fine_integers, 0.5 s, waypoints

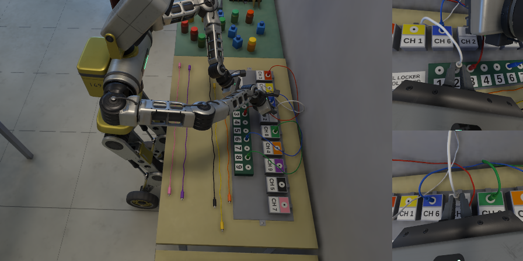R 653 56 81, 65 16 -75, 24 -97 0, 12. L 516 102 81, 66 -12 -74, -18 -98 0, 12. Base. Camera 381 -786 1205, -5 52 -85, 99 11 0
65326,5584,8125,-28323,-3463,-10799,1213,51577,10232,8109,28624,-2621,11038,1207,0,0,0

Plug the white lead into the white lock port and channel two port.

65356,5635,5486,-28322,-3467,-10814,0,51586,10275,5581,28626,-2615,11041,0,-8,6,0
